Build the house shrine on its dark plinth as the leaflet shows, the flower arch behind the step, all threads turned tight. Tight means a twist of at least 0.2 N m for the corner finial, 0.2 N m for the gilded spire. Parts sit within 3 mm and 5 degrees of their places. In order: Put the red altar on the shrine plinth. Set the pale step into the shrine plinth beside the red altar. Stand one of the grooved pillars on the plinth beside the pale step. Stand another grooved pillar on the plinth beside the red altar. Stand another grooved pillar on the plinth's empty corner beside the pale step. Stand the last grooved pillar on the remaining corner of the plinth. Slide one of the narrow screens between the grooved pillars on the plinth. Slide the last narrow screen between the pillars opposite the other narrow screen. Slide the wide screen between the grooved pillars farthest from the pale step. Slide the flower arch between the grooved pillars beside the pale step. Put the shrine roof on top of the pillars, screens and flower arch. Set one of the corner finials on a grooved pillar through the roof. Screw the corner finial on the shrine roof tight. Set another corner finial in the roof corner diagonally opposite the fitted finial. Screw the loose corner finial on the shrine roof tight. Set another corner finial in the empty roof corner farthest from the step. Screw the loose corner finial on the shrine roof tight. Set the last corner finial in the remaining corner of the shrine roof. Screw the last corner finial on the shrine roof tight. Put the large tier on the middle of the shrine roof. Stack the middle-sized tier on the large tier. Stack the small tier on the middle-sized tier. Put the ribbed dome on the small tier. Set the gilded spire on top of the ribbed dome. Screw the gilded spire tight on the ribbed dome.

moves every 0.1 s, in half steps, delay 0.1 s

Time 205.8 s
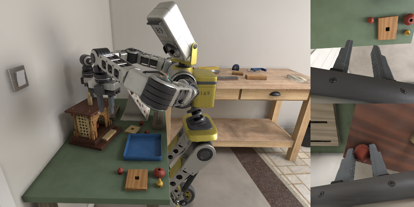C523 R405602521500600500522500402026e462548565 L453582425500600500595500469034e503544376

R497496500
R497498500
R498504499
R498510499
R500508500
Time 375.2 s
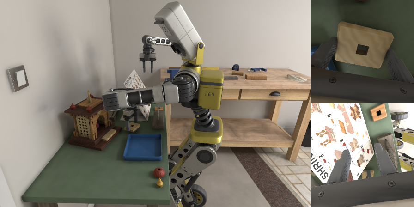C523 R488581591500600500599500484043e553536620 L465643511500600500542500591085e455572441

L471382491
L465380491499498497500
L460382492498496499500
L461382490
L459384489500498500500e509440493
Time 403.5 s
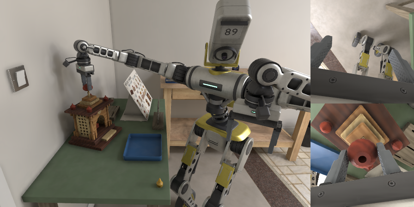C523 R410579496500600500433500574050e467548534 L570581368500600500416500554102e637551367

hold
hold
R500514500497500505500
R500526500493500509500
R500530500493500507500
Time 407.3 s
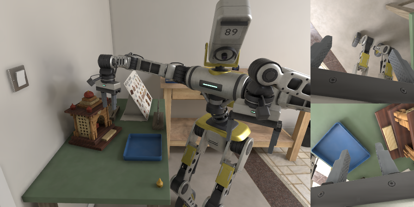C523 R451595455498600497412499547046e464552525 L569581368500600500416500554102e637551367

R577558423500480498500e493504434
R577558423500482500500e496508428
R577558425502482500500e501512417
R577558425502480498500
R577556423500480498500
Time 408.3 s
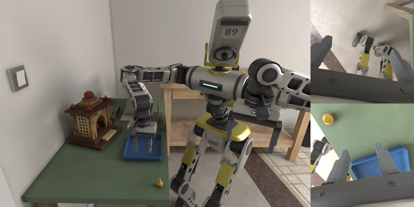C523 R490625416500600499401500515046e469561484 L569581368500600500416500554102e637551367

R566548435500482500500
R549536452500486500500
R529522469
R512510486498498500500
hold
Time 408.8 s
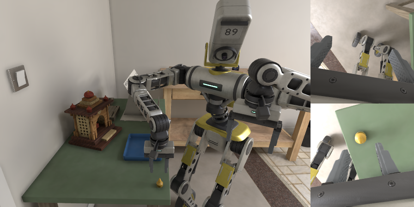C523 R505637400500600500400500502046e480568466 L569581368500600500416500554102e637551367

R500500500
hold
R500502500
R500518502
R501536504
R500556502
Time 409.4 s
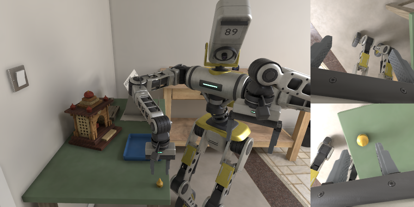C523 R506639401499600500400499502046e480570466 L569581368500600500416500554102e637551367

R500568500500500498500
R500564502
R500546502
R500524500
hold
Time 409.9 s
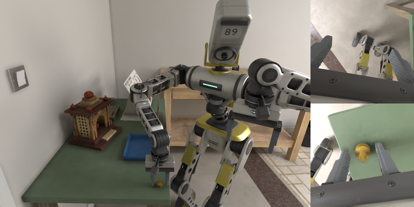C523 R506653401500600500400500502046e482577466 L569581368500600500416500554102e637551367

hold
hold
R500498500500500500460
R500500500500500500460
R500500500500500500463
hold
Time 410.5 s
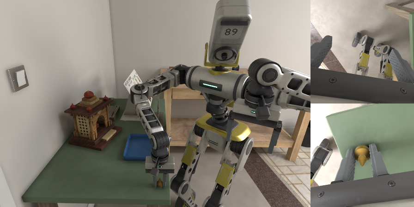C523 R506654401500600500400500501026e482578466 L569581368500600500416500554102e637551367

hold
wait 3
R500486500
R500472500e497476496
R500464500e496472499
R500468500
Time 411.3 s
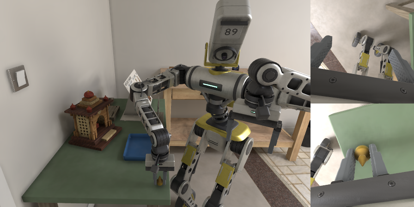C523 R506649401500600500400500502026e481574466 L569581368500600500416500554102e637551367

R500480500
hold
hold
hold
R500496500 L500496500
R500484500e502486498 L500484500e500484500
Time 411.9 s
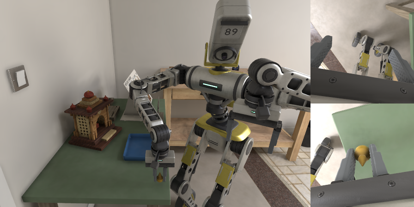C523 R506647401500600500400500501026e481572466 L570581368500600500416500554102e637551367

R500468500e502468498 L500468500e500468500
R500456500e502456498 L500456500e500456500
R500448500e500452500 L500448500e498452500
R500446500e500452500 L500446500e498452500
R500452500e500454500 L500452500e498454500
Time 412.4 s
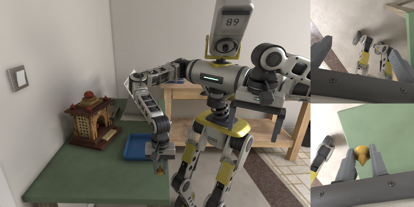C523 R506636401500600500400500501026e481564466 L569570368500600500416500554102e637542367

R500458500e502458498 L500458500e500458500
R500458500e502458498 L500460500e500458500
R500458500e502458498 L500458500e500458500
R500464500e502462498 L500464500e502460500
R500480500e504474497 L500478500e504470499
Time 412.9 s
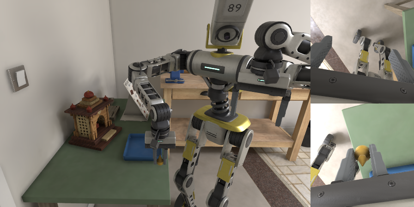C523 R506624401500600500400500502026e481552466 L569559368500600500416500554102e637530367

hold
R500500500 L500500500
hold
hold
hold
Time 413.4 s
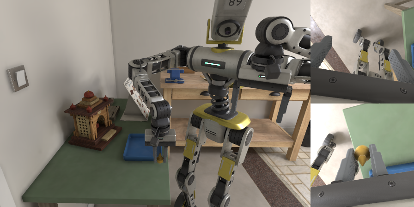C523 R506623401500600500400500501026e481549466 L570557368500600500416500554102e637526366

R490492512500492500500
R474484527500484500500
R449470551500474500500
R430460570502464500500
R418454582502456500500
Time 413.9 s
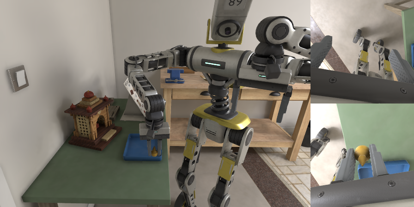C523 R496617411500600500402500483026e473544477 L570557368500600500416500554102e637526366

R415450587502454500500
R415450587500454500500
R415450589502452500500
R413450589502452500500
R413450587502452500500
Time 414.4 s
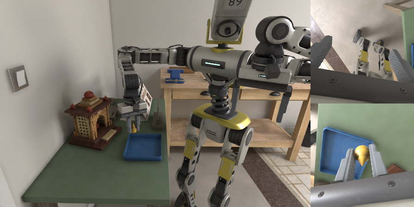C523 R473603434500600500418500442026e463537505 L570557368500600500416500554102e637526366

R413452587502452500500
R415452587500452500500
R415450587500454500500
R415450587502454500500e512486573
R413450587502452500500e514486565
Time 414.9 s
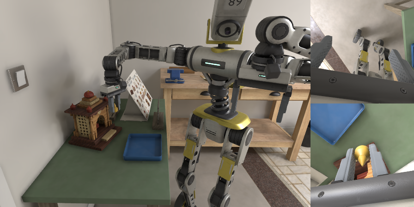C523 R450590458500600500450500413026e464534529 L570557368500600500416500554102e637527366

R413450587500452500500
R413450587500452502500
R415452587502452502500
R415452587502452502500
R415452587500452500500
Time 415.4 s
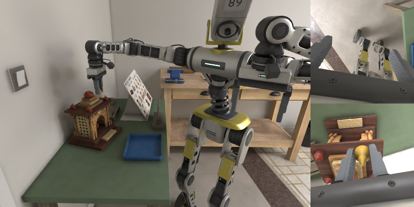C523 R426577481500600500492500400026e467533540 L570557368500600500416500554102e637527366

R418454582500454500500
R425462575500458502500
R449488549502472502500
R474514525502484502500
R487518508
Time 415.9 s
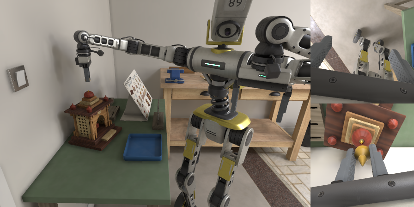C523 R411571498500600500523500403026e467532540 L570557368500600500416500554102e637527366

hold
hold
hold
hold
R502512498
R504524497
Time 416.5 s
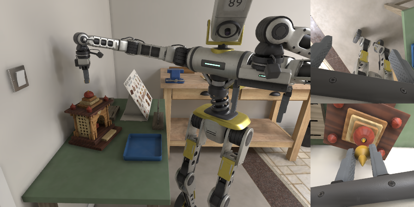C523 R410572498500600500524500403026e467532540 L570557368500600500416500554102e637527366

R504540497e501506508
R504548497
R504540499
R502528500
R500514500
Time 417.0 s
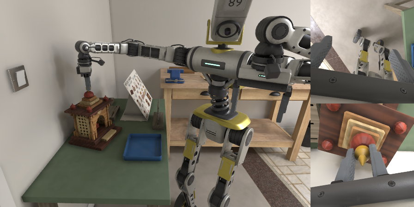C523 R411582497500600500523500403026e467535542 L570557368500600500416500554102e637527366

hold
hold
R500502500
R500496500
R498496500
R496496499
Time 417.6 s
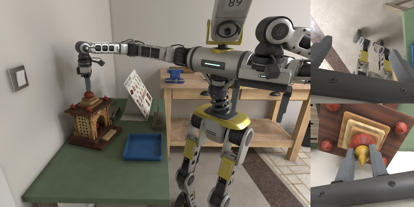C523 R411582497500600500523500403026e467535542 L569557368500600500416500554102e637527366

R498502498
R498506500
R500508500
R500506500
R500504500
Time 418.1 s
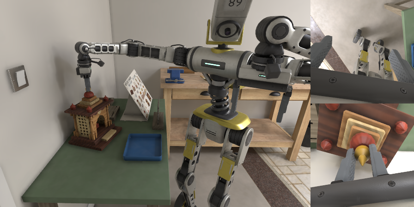C523 R410583497500600500523500403026e467535541 L569557368500600500416500554102e637527366

hold
hold
R500502498500548500500
R500502498500598500500
R500502498500620500500
R500502500500622500500
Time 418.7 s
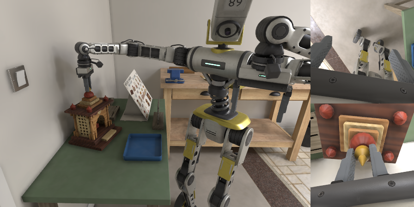C523 R410583497500600500489500401026e467535541 L570557368500600500416500554102e637527366

R500502500500620500500e502494502
R500502500500620500500
R500502502500620500500
R500502502500620502500
R500502502500622502500
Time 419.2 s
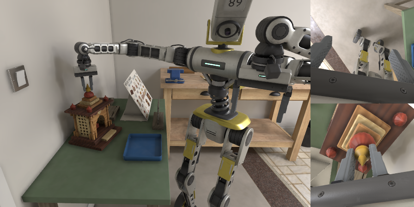C523 R410583497500600500406500466026e467534541 L569557368500600500416500554102e637527366

R500502502500622500500
R503502504502620500500
R503502504502620500500e502494502
R503502504500622500500
R503502504500622500500
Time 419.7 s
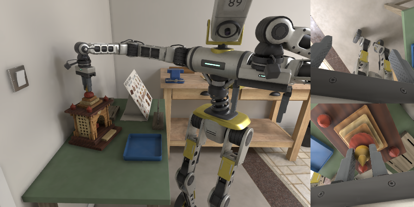C523 R410583497499600500437500577026e467534541 L569557368500600500416500554102e637527366

R505502503500620498500
R504502501500620498500
R504502501500620498500
R504504501500620498500e500496500
R504502501500620498500
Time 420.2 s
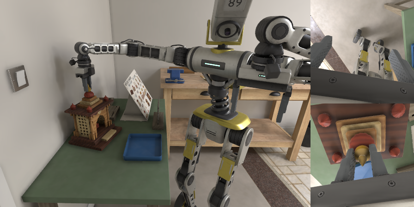C523 R410583497499600500542500591026e467534541 L569557368500600500416500554102e637527366

R504502499500620498500
R504502499500622498500
R504504499500622500500
R504504497500620498500
R502504498500612498500e500496498
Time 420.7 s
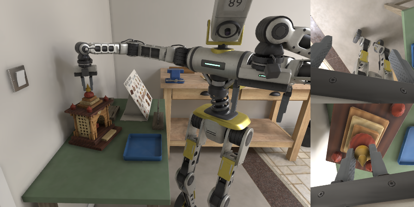C523 R410583498499600500599501513026e467534542 L570557368500600500416500554102e637527366

R502502498500570498500
R502502498500526498500
hold
hold
R502502498500450500510
